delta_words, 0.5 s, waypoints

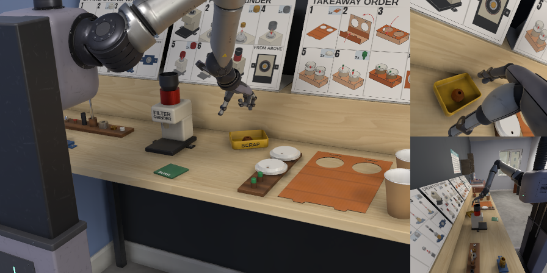R 64 471 1481, -18 94 29, 84 0 54, 81, tips 13 -11 103, 20 89 104, 5 89 105, -8 34 55. Base. Camera 603, -2 35 94, 100 5 0

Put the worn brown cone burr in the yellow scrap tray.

done
